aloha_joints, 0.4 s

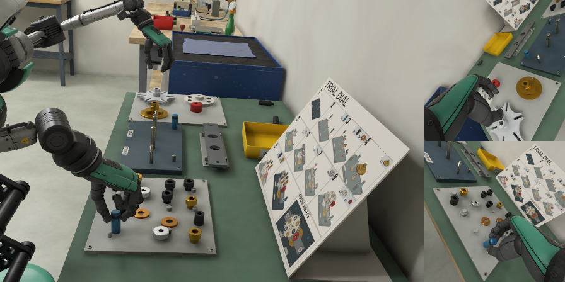R joints 94 95 -69 115 100 -61 -8, 491 -367 41, -1 2 -100, 89 45 0, 14, tips 15 33 125, 24 62 125, 7 61 125, -10 40 66, -21 39 60. L joints 128 81 -89 97 102 -75 -9, 543 384 138, 0 0 -100, -89 45 0, 35, tips 15 -21 124, 23 -72 125, 6 -72 125, -10 -40 66, -21 -39 60. Torso joints 135. Base. Camera 576 -1062 505, 11 91 -40, 99 -8 9
[2.227, 1.413, -1.553, 1.687, 1.785, -1.315, -0.162, 0.37, 0.015, -0.021, 0.124, 0.023, -0.072, 0.125, 0.006, -0.072, 0.125, -0.010, -0.040, 0.066, -0.021, -0.039, 0.060, 1.639, 1.664, -1.209, 2.006, 1.750, -1.061, -0.131, 0.15, 0.015, 0.033, 0.125, 0.024, 0.062, 0.125, 0.007, 0.061, 0.125, -0.010, 0.040, 0.066, -0.021, 0.039, 0.060, 0.135, 0.000, 0.000, 0.000]

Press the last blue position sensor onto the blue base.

[2.227, 1.413, -1.553, 1.687, 1.785, -1.315, -0.162, 0.37, 0.015, -0.021, 0.124, 0.024, -0.072, 0.125, 0.006, -0.072, 0.125, -0.010, -0.040, 0.066, -0.021, -0.039, 0.060, 1.638, 1.664, -1.209, 2.007, 1.749, -1.060, -0.130, 0.00, 0.016, 0.048, 0.120, 0.023, 0.055, 0.124, 0.006, 0.054, 0.123, -0.010, 0.040, 0.064, -0.021, 0.039, 0.058, 0.135, 0.000, 0.000, 0.000]
